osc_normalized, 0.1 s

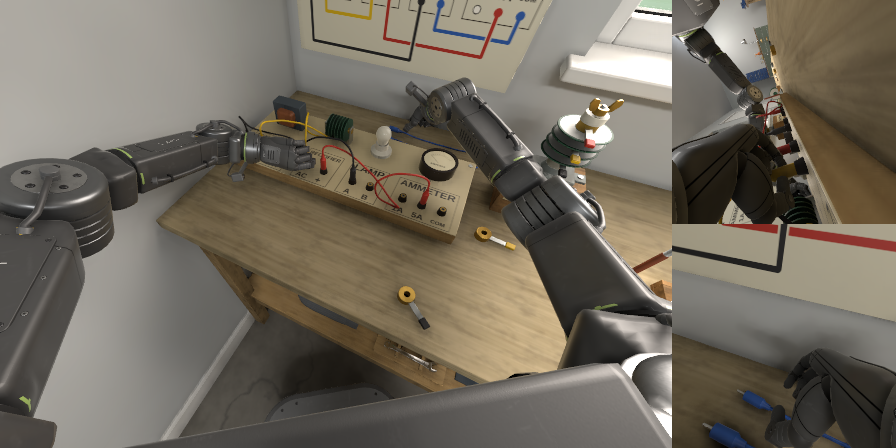R 746 -300 32, 31 39 -87, 79 -61 0, 13, tips 14 21 91, 14 58 92, 5 36 62, -8 34 55, -18 33 50. L 627 -27 56, 51 -76 -41, 77 61 -16, 1, tips 10 -29 88, 15 -48 91, 5 -38 53, -8 -36 47, -18 -35 42. Base. Camera 125 -12 483, 58 -9 -81, -15 -99 0

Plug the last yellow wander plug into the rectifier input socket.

[0.000, 0.000, 0.000, 0.000, 0.000, 0.000, 0.67, 0.000, 0.000, 0.000, 0.000, 0.000, 0.000, 0.000, 0.000, 0.000, 0.000, 0.000, 0.000, 0.000, 0.000, 0.000, 0.000, 0.001, 0.003, 0.000, 0.000, 0.000, 0.93, 0.001, 0.009, 0.000, 0.000, 0.000, 0.000, 0.000, 0.000, 0.000, 0.000, 0.000, 0.000, 0.000, 0.000, 0.000, 0.000, 0.000, 0.000]
